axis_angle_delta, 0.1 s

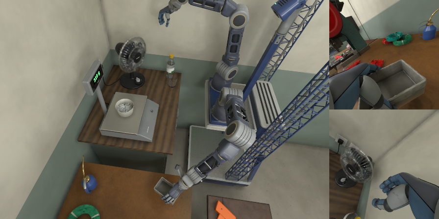R 661 -190 1394, 0 0 -100, 87 -50 -1, 27, tips 13 19 105, 18 59 105, 4 59 106, -10 59 102. L 503 635 839, 39 -17 -91, -42 -91 -1, 81, tips 0 8 102, 18 -90 103, 2 -85 106, -13 -94 100. Camera 541 921 1946, 4 -62 -78, -99 -13 5

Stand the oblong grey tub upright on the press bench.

right position: 0.0 0.0 0.0; gripper: 2.7; thumb: 0.0 0.0 -0.1; index: 0.0 0.0 0.0; middle: 0.0 0.1 0.0; ring: 0.0 0.0 0.0
left position: -1.3 1.5 -4.7; rotation: -0.51 -0.75 0.41 6.0; gripper: 6.8; thumb: -0.3 -1.9 0.2; index: 0.0 1.1 0.3; middle: 0.1 2.0 -0.1; ring: 0.0 0.3 0.1
